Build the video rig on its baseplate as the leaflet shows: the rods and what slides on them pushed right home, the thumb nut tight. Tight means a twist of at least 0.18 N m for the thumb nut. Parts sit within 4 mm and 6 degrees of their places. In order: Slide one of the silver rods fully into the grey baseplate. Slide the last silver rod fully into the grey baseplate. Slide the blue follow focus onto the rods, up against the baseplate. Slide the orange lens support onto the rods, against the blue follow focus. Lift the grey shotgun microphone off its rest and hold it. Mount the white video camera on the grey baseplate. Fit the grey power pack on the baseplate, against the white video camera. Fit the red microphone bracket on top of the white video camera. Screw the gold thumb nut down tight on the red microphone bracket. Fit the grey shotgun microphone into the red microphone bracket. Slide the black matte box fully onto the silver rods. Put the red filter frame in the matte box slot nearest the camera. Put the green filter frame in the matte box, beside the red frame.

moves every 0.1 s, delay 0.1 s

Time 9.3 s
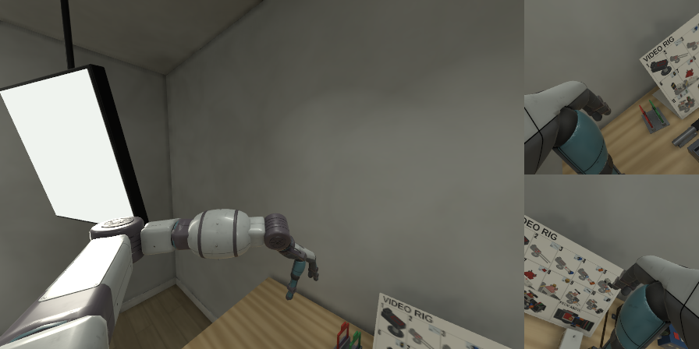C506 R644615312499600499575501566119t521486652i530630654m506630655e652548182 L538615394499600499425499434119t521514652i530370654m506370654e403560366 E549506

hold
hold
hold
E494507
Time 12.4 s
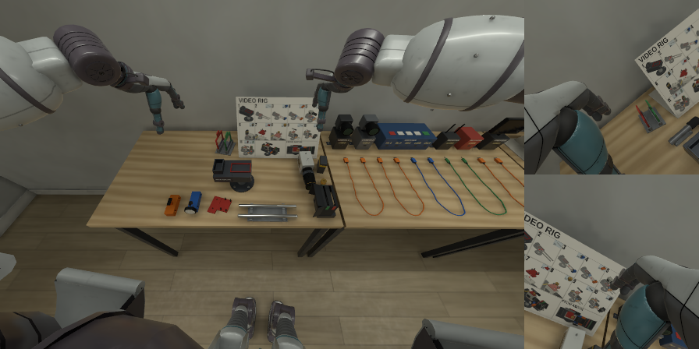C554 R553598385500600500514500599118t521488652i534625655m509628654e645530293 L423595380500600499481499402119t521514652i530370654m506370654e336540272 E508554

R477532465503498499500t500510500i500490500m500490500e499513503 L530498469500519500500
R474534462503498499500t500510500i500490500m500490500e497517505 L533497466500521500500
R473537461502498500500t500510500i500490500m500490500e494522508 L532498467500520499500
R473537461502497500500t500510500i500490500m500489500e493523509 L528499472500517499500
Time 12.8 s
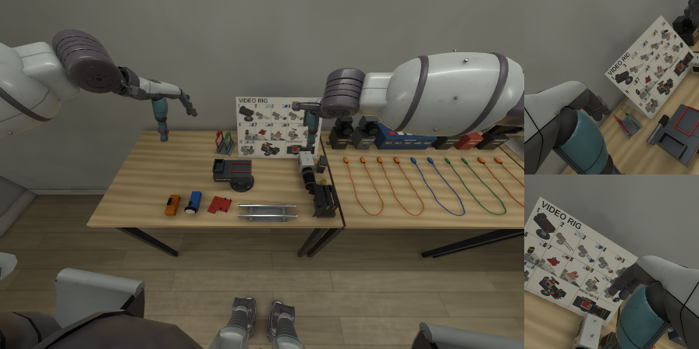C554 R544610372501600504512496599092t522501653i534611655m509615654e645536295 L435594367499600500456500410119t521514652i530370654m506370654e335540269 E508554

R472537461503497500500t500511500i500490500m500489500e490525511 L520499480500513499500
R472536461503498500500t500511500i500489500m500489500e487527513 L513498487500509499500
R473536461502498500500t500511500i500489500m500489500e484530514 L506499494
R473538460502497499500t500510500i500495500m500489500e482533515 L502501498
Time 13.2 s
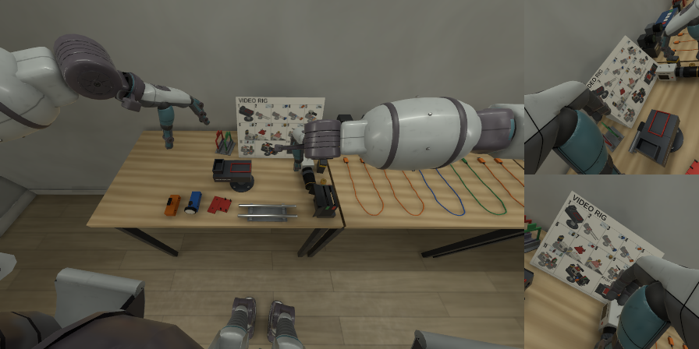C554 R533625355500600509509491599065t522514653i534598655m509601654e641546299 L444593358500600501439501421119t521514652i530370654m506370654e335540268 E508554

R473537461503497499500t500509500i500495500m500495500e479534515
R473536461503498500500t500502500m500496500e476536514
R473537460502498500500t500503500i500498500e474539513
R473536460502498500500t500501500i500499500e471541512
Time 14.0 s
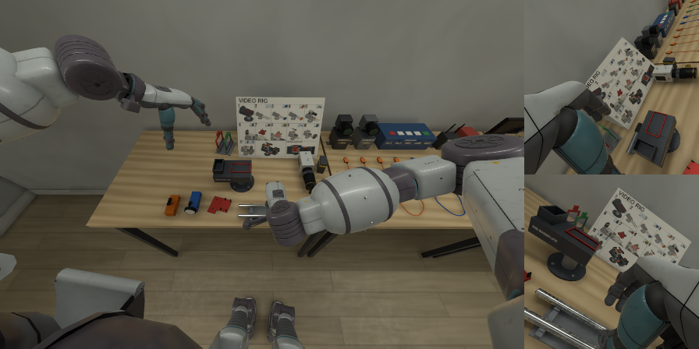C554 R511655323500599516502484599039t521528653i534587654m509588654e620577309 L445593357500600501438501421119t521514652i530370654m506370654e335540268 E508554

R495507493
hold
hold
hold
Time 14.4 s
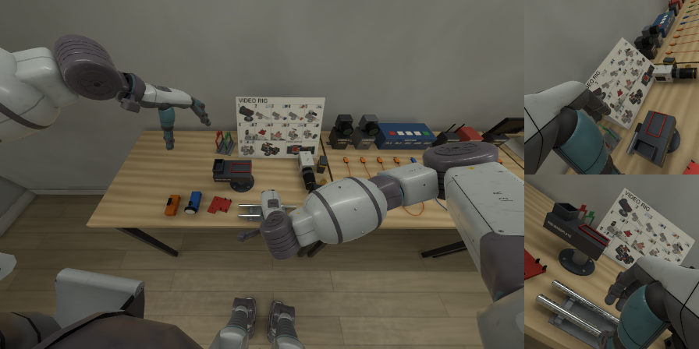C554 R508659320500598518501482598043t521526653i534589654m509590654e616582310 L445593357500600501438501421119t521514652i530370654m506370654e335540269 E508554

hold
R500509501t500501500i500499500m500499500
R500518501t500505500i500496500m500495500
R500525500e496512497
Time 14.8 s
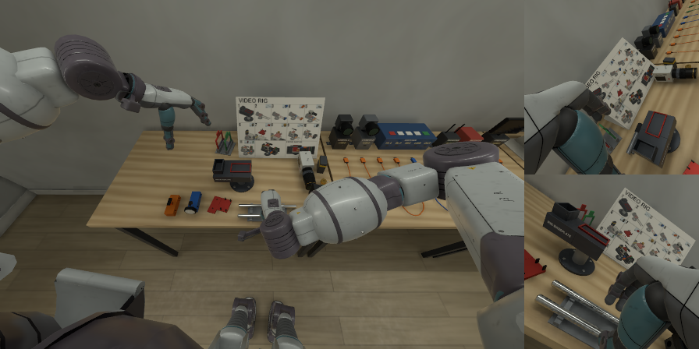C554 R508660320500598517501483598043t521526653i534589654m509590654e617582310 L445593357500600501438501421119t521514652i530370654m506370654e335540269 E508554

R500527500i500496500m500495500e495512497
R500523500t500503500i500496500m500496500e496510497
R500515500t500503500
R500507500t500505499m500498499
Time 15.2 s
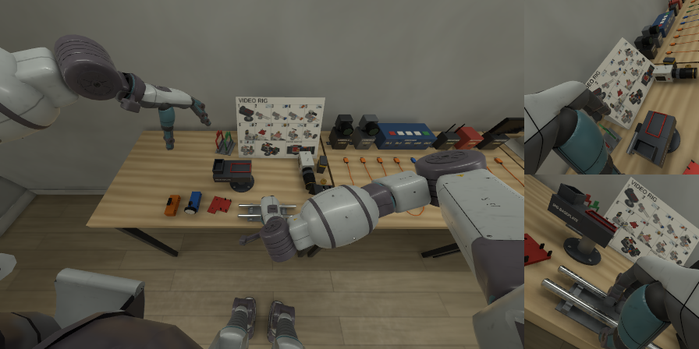C554 R508671320500598517501483598032t521531653i534584654m509584654e615587308 L445593357500600501438501421119t521514652i530370654m506370654e335540268 E508554

Rt500499500m501500500
Rt500500501
Rt500507499i500496499m500497499
Rt500500501i500499500m500499500
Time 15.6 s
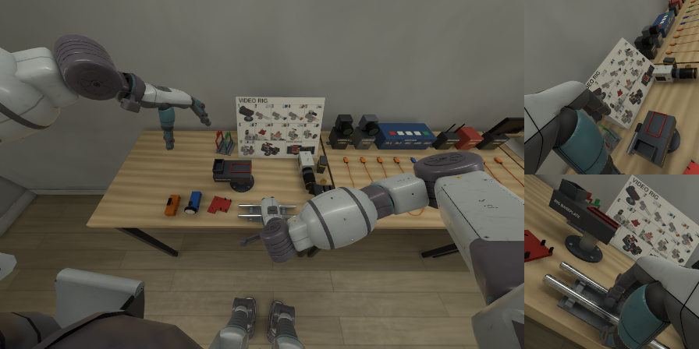C554 R508673320500598517501483598029t521533653i534582654m509582654e615588308 L445593357500600501438501421119t521514652i530370654m506370654e335540269 E508554

Rt500502500i500497500m500496500
Rt500502501i500497501m500497501
Rt500505500i500496500m500496500
Rt500505500i500495500m500496500
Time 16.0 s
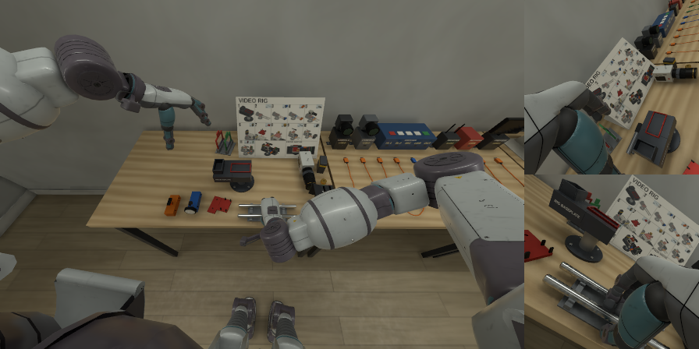C554 R508672320500598517501483598022t522537653i534579655m509578654e615588308 L445593357500600501438501421119t521514652i530370654m506370654e335540268 E508554

Rt500505500i500495500m500495500
Rt500505500i500501500m500496500
Rt500502500i500501500m500501500
Rt501511496i499493498m499495498
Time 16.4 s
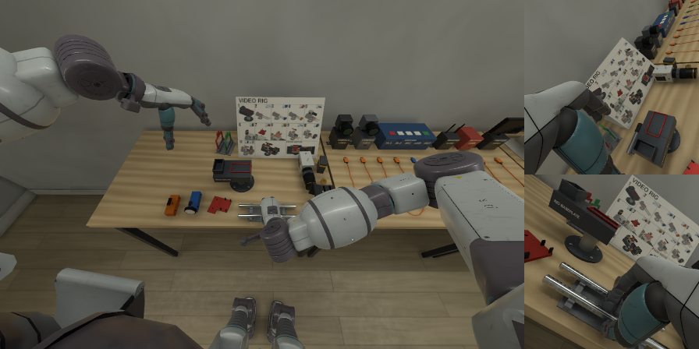C554 R508672320500598517501483598013t522542654i534575655m509574655e615588308 L445593357500600501438501421119t521514652i530370654m506370654e335540268 E508554

Rt502523491i498487496m499489495
Rt503530487i497483494m499484492
Rm499485493
hold
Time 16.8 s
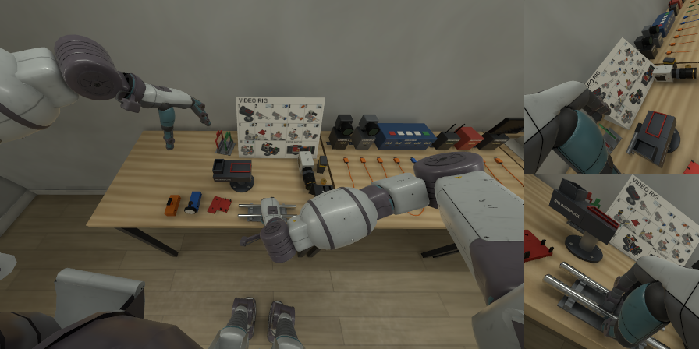C554 R508673320500598517501483598009t522545652i533574654m509574654e615588308 L445593357500600501438501421119t521514652i530370654m506370654e335540268 E508554

Ri498484494m498485493
hold
R500498500
R500493500
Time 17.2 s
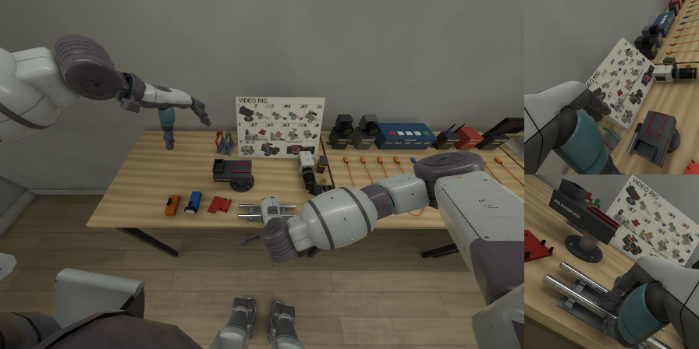C554 R508673320500598517501483598008t522545652i534574654m509574654e615588308 L445593357500600501438501421119t521514652i530370654m506370654e335540268 E508554

R500486501
R501477503e503487504
R502469507e505480506
R505463517e510472505
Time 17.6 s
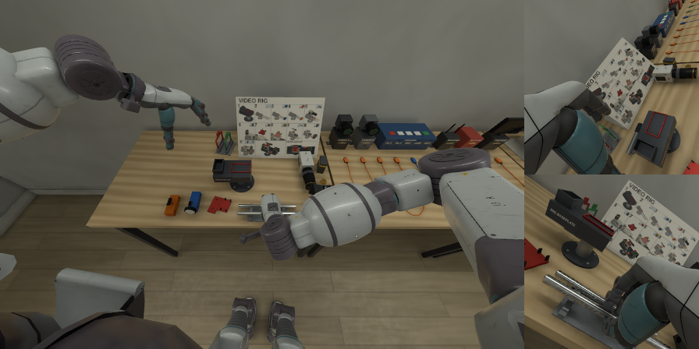C554 R508665321500598517501483598008t522545652i534574654m509574654e616586309 L445593357500600501438501421119t521514652i530370654m506370654e335540268 E508554

R509460527e515466503
R511459536e518461502
R513459539e518460499
R513460541e518462497
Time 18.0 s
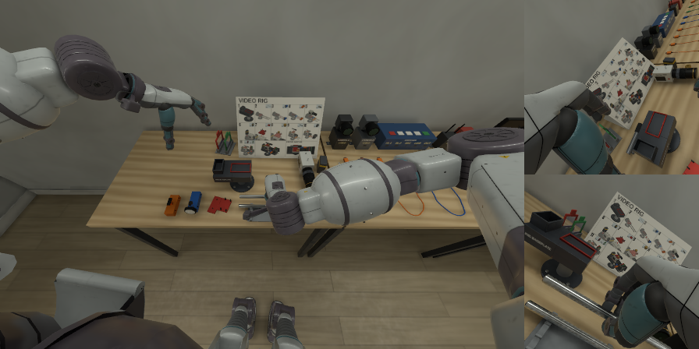C554 R512649333500599517501483599008t522545652i534574654m509574654e622572310 L445593357500600501438501421119t521514652i530370654m506370654e335540268 E508554

R513465542e517465495
R514476545e514472494
R516485550501500500500e512478494
R516494550e510486495
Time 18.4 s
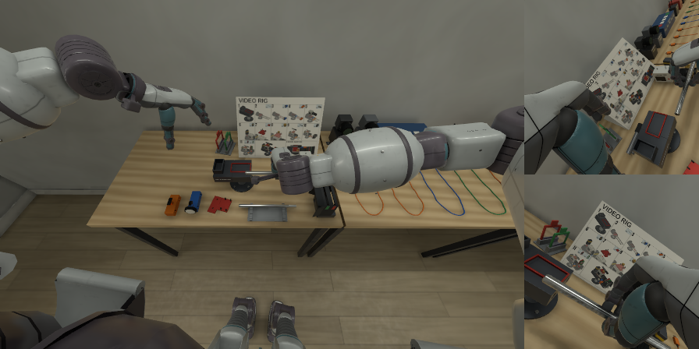C554 R518636352500599517501483599008t522545652i534574654m509574654e629557309 L445593358500600501438501421119t521514652i530370654m506370654e335540269 E508554

R516500548e507492496
R513506539501499500500e504497498
R509512528e501503499
R505524515e498512500
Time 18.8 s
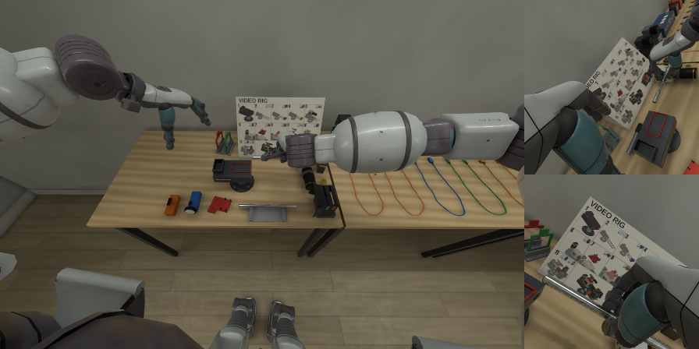C554 R524637370500599517500483599008t522545652i534574654m509574654e631553307 L445593357500600501438501421119t521514652i530370654m506370654e335540268 E508554

R503531508e496518500
R501534502e496520500
R500530500e496518500
R500523500e497514500
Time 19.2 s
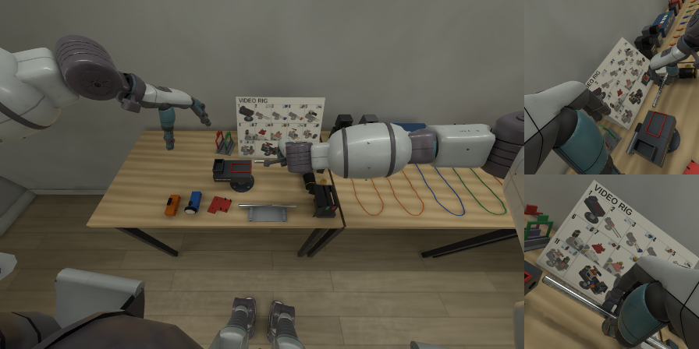C554 R525649374500598518500482598008t522545652i534574654m509574654e630559307 L445593357500600501438501421119t521514652i530370654m506370654e335540269 E508554

R500518499e498511499
R500511499
hold
hold
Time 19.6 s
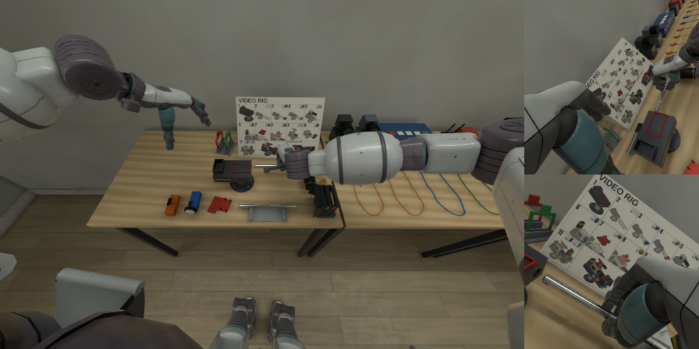C554 R525656374500598518500482598008t522545652i534574654m509574654e629564307 L445593357500600501438501421119t521514652i530370654m506370654e335540269 E508554

hold
R495500499500500501500
R490500499499501501500
R488501499
R490500500
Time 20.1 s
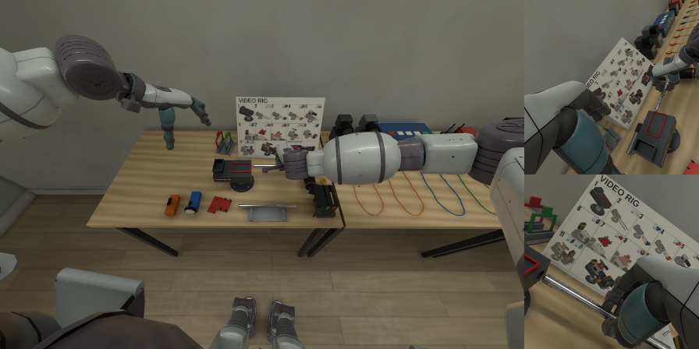C554 R523656374499598517501483598008t522545652i534574654m509574654e627565308 L445593357500600501438501421119t521514652i530370654m506370654e335540269 E508554

R495500500
hold
hold
R491499500e492500506
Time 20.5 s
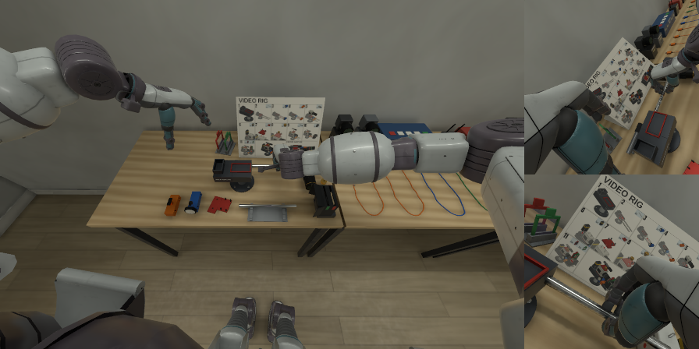C554 R521656374499599517501483599008t522545652i534574654m509574654e626566309 L445593357500600501438501421119t521514652i530370654m506370654e335540269 E508554

R481500500e484502511
R471500501e477505515
R466500501e473507517
R468499500e473506515
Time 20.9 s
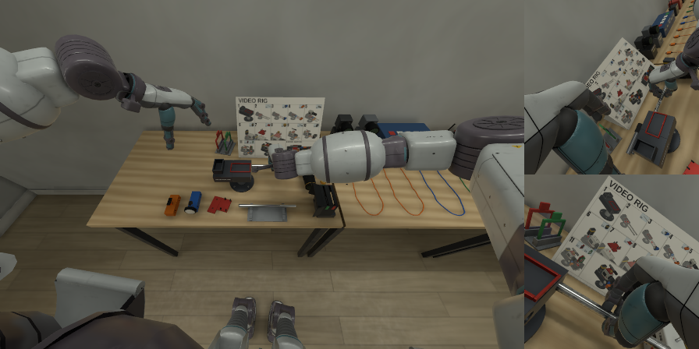C554 R514656374499599517501483599008t522545652i534574654m509574654e620567313 L445593357500600501438501421119t521514652i530370654m506370654e335540269 E508554

R475499500e478505512
R483499501e484503508
R489500500e489503505
R494498500
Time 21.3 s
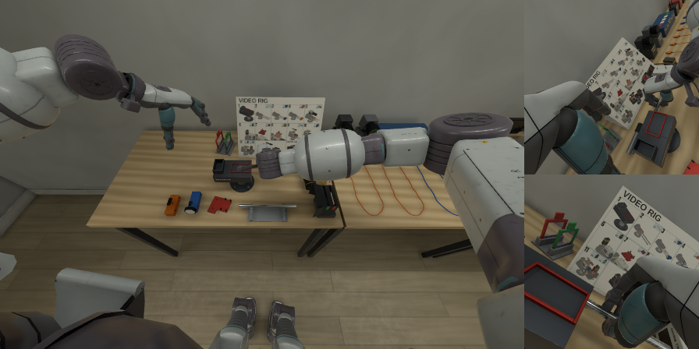C554 R503656374500599517502483599008t521545652i534573654m509574654e611569318 L445593357500600501438501421119t521514652i530370654m506370654e335540269 E508554

hold
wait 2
R498500500t503522492i498488496m499488495
R499500500500500500500t501507498i499496499m500496499
Rt500499500i500501500m500501500
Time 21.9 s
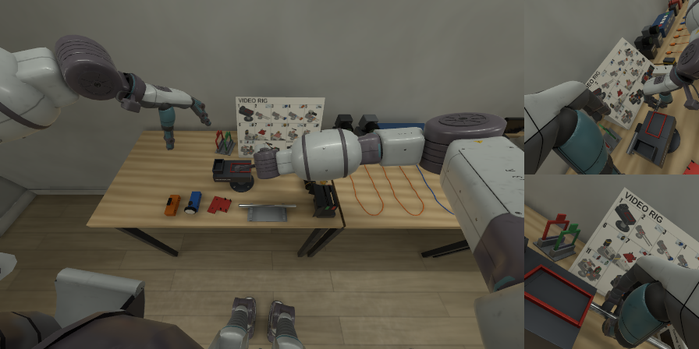C554 R501656374500599517502483599009t521544652i534573654m509574654e609569319 L445593357500600501438501421119t521514652i530370654m506370654e335540269 E508554

hold
Ri500501500
Rt501500500i500501500m500501500
Rt501498500i500503500m500503500
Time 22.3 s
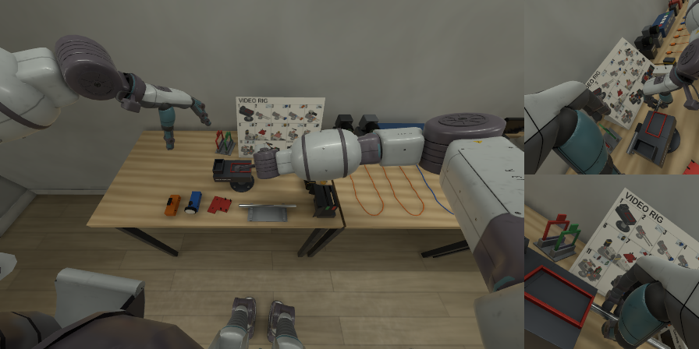C554 R501656374500599517502483599013t520542653i534575655m509575654e609569319 L445593357500600501438501421119t521514652i530370654m506370654e335540269 E508554

Rt501493500i500507500m500507500
Rt500492500
hold
Rt500498500m500501500
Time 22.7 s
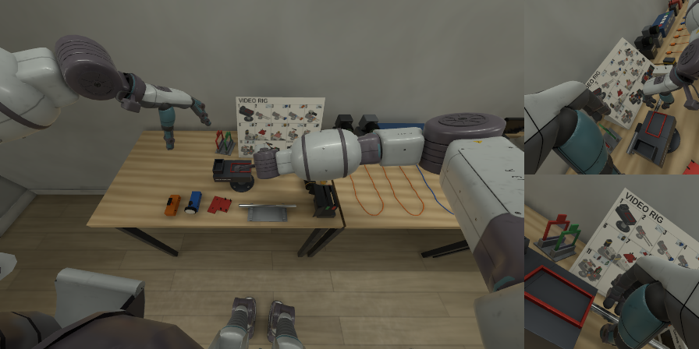C554 R501656374500599517502483599027t521535653i534582655m509582654e609569319 L445593357500600501438501421119t521514652i530370654m506370654e335540269 E508554

hold
R500496500t500497500i500503500m500503500
R500489500t500493500i500507500m500506500
R500478500t500493500i500507500m500507500e504486502
R500466499e505479502
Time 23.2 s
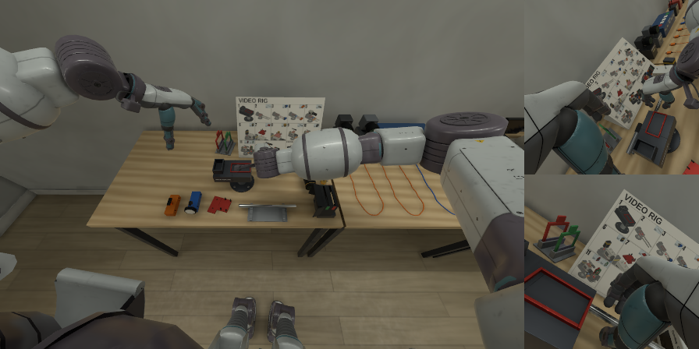C554 R501654374500599517502483599034t521531653i534585655m509585654e610568319 L445593357500600501438501421119t521514652i530370654m506370654e335540269 E508554

R501463497e506478501
R501468492e506482500
R503481483e507490499
R504491475e508497497
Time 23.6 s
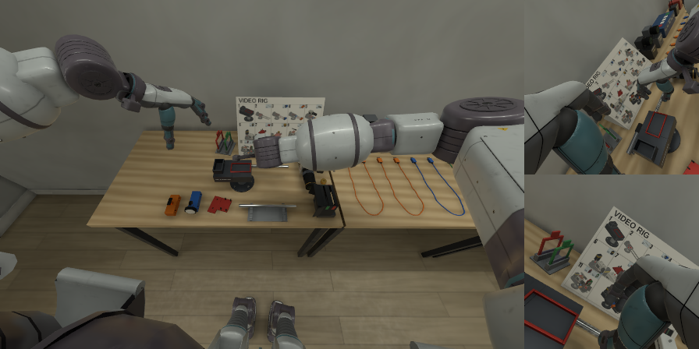C554 R502640372499599517502483599043t521527653i534590655m509590654e612560320 L445593358500600501438501421119t521514652i530370654m506370654e335540269 E508554

R506502464e508505494
R507511454e508512492
R508522449e507520491
R508531450500500499500e504526491
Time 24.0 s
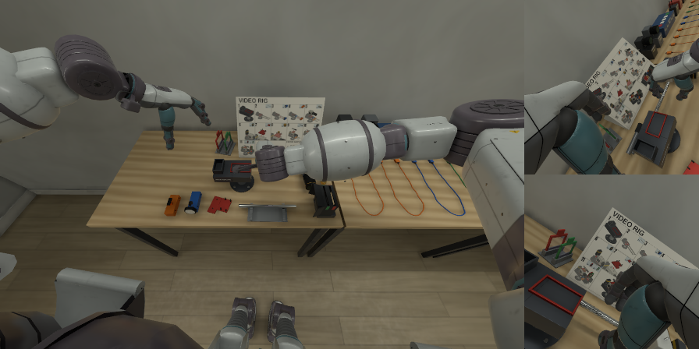C554 R504640357499598517502483598043t521527653i534590655m509590654e616561317 L445593357500600501438501421119t521514652i530370654m506370654e335540268 E508554

R508534455e502528491
R506532461e501526491
R505527469e500522493
R503519479e499515495
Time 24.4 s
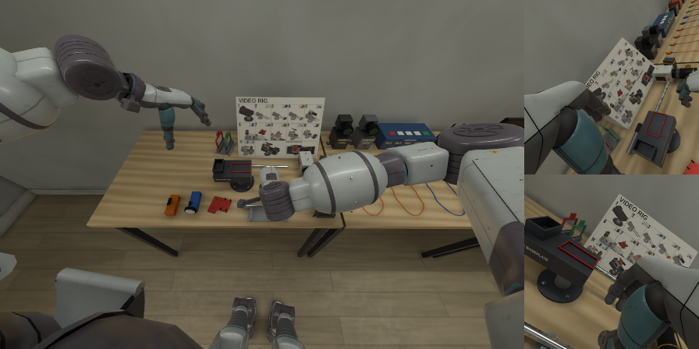C554 R507653338500598518502482598043t521527653i534590655m509590654e618573313 L445593357500600501438501421119t521514652i530370654m506370654e335540269 E508554

R502512488e500509497
R501504495e500503499
hold
hold
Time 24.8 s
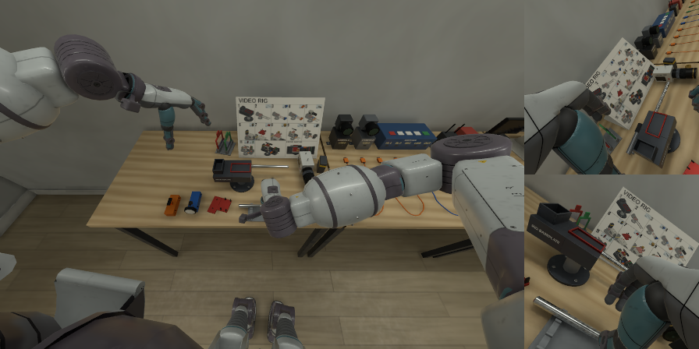C554 R508659332500598518502482598043t521527653i534590655m509590654e618577311 L445593357500600501438501421119t521514652i530370654m506370654e335540269 E508554

hold
R499509500t501504500i500496500m500497500
R499519500t501505500i500495500m500495500
R500526500i500495500e496513497
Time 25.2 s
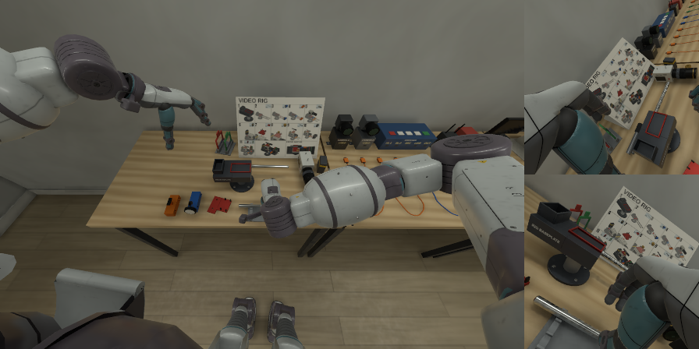C554 R508660332500598518502482598041t521528653i534589655m509589654e618578311 L445593357500600501438501421119t521514652i530370654m506370654e335540268 E508554

R500527501t500503500i500494500m500495500e495511497
R500523500t500503500i500495500m500495500e496510497
R500516499i500494500m500495500
R500507500t500503500i500494500m500495500
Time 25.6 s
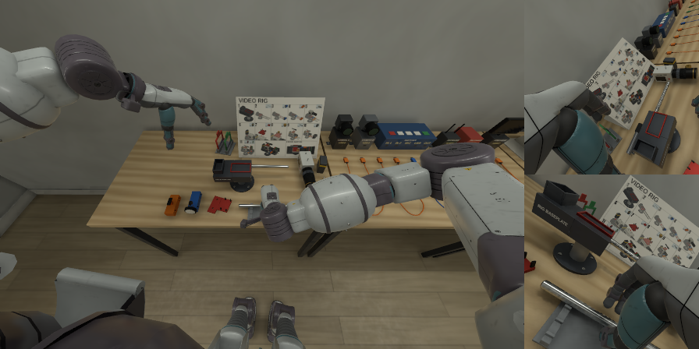C554 R508671332501598517502483598029t522532653i534581655m509583654e616583310 L445593358500600501438501421119t521514652i530370654m506370654e335540269 E508554

R500502500t500503500i500494500m500495500
Rt500503500i500494500m500495500
Rt500503500i500494500m500495500
Rt500503500i500494499m500495500
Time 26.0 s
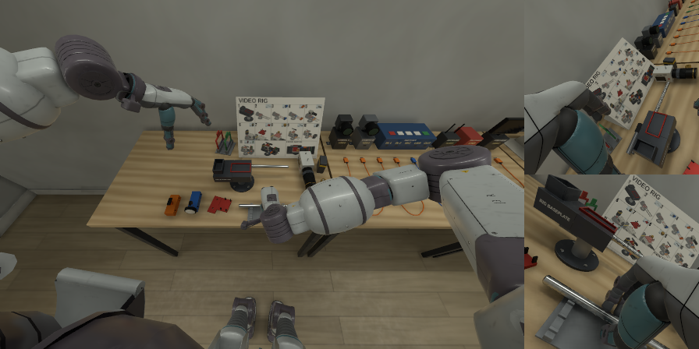C554 R508673332500598517502483598019t522536653i534574655m509576654e616585310 L445593358500600501438501421119t521514652i530370654m506370654e335540269 E508554

Rt500504500i499499499m500495500
Rt499504500m500495500
Rt499500500i499499500m500499500
Rt501510497i499493498m500495497
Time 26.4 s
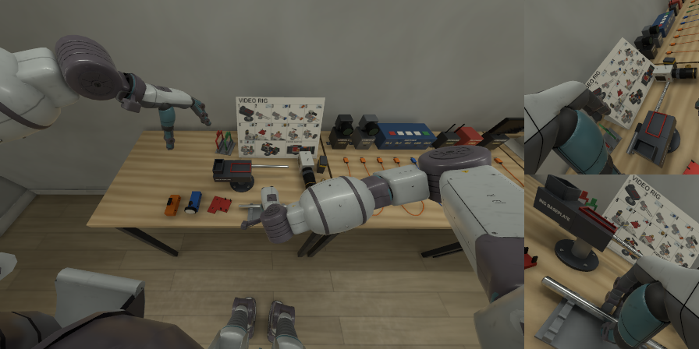C554 R508673332500598517502483598012t522539653i534572654m509571655e616585309 L445593357500600501438501421119t521514652i530370654m506370654e335540269 E508554

R500500500t502522493i498487496m499490494
Rt503531488i497484494m499485492
Rm499486493
R500498500t503530488i497484494m498485493
